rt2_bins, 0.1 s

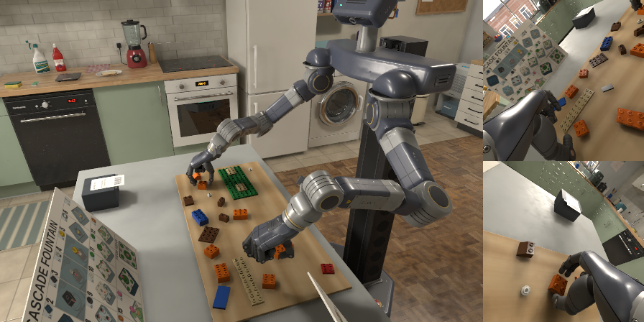R 605 -105 33, -1 0 -100, 91 -42 -1, 42, tips 15 19 124, 24 75 125, 6 76 125, -10 40 66, -21 39 60. L 538 410 99, -1 1 -100, -94 35 1, 32, tips 16 -14 108, 16 -79 109, 6 -44 74, -10 -40 66, -21 -39 60. Base. Camera 767 972 699, -25 -84 -47, -95 30 -3

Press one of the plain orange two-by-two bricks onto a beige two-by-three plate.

0 128 128 126 128 127 128 160 128 129 128 128 126 128 128 127 128 128 128 128 128 128 128 128 128 128 128 128 128 168 128 128 128 128 128 128 128 128 128 128 128 128 128 128 128 128 128 128
